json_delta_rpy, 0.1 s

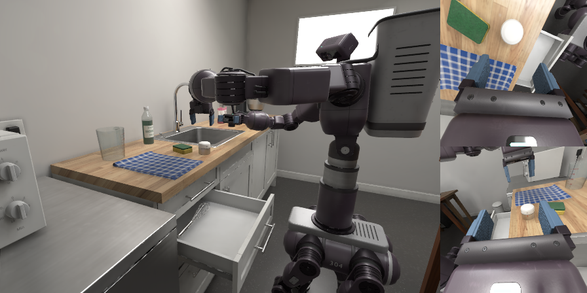R 629 -48 452, 0 99 11, 100 0 0, 86. L 653 191 469, 5 -22 -97, -99 -16 -1, 82. Camera 110 1136 643, 41 -87 -26, -90 -43 1

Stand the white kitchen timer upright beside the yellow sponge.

{"done": true}
